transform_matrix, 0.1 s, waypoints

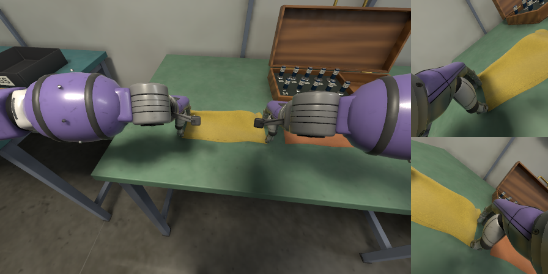R 556 -119 24, 15 0 -99, 99 2 15, 48, tips 14 15 125, 21 78 125, 4 78 125, -12 77 122. L 544 135 21, 15 0 -99, -99 -2 -15, 48, tips 13 -15 124, 21 -78 126, 4 -77 126, -13 -78 121. Base. Head 9 49. Camera 183 12 389, 65 10 -75, 15 -99 0
right matrix: -0.021 0.988 0.154 0.556 1.000 0.022 -0.003 -0.119 -0.006 0.154 -0.988 0.024; gripper: 0.048; thumb: 0.014 0.015 0.125; index: 0.021 0.078 0.125; middle: 0.004 0.078 0.125; ring: -0.012 0.077 0.122
left matrix: 0.019 -0.988 0.154 0.544 -1.000 -0.019 0.001 0.135 0.002 -0.154 -0.988 0.021; gripper: 0.048; thumb: 0.013 -0.015 0.124; index: 0.021 -0.078 0.126; middle: 0.004 -0.077 0.126; ring: -0.013 -0.078 0.121
base: 0.000 0.000 0.000
head: 0.151 0.850

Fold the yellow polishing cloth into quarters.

right matrix: -0.027 0.988 0.150 0.556 1.000 0.027 0.004 -0.119 0.000 0.150 -0.989 0.048; gripper: 0.047; thumb: 0.015 0.015 0.124; middle: 0.003 0.077 0.126; ring: -0.013 0.078 0.123
left matrix: 0.014 -0.989 0.148 0.544 -1.000 -0.014 0.002 0.135 0.000 -0.148 -0.989 0.034; thumb: 0.014 -0.016 0.124
head: 0.152 0.843
